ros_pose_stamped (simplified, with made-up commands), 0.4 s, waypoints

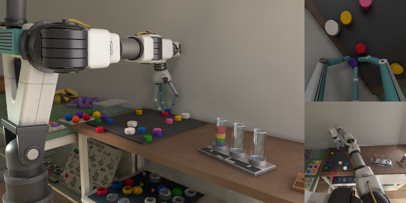R 738 159 24, 17 0 -98, -49 87 -9, 27, tips 0 -22 199, 14 8 197, -18 12 199. Base. Camera -293 -916 388, 64 73 -21, 75 -66 0
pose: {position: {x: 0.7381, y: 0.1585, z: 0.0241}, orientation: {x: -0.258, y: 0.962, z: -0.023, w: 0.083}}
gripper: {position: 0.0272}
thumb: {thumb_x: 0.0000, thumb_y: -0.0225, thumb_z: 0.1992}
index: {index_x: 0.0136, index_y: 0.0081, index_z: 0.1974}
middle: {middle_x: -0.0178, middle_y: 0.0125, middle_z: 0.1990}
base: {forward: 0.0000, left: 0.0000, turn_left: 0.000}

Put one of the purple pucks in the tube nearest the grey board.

pose: {position: {x: 0.7225, y: 0.1300, z: 0.0662}, orientation: {x: -0.258, y: 0.962, z: -0.024, w: 0.083}}
gripper: {position: 0.0122}
thumb: {thumb_x: 0.0000, thumb_y: -0.0182, thumb_z: 0.1983}
index: {index_x: 0.0133, index_y: 0.0079, index_z: 0.1973}
middle: {middle_x: -0.0147, middle_y: 0.0064, middle_z: 0.1979}
base: {forward: 0.0000, left: -0.0002, turn_left: 0.000}
